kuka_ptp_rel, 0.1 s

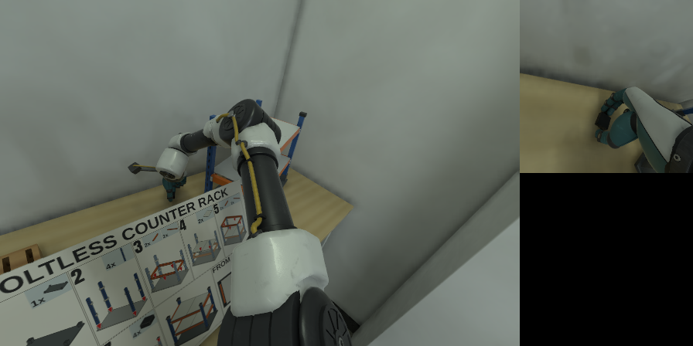R joints -36 117 68 -90 31 -111, 487 -639 15, 0 0 -100, 50 -86 0, 37, tips 15 21 125, 24 73 126, 6 73 125, -10 40 66, -21 39 59. Torso joints 185. Base. Head -76 29. Camera 113 -94 555, 10 -84 -53, -95 -24 19

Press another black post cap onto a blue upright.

PTP_REL {A1 -0.03, A2 0.01, A3 -0.03, A4 0.06, A5 -0.02, A6 -0.04}
GRIP(25.6)
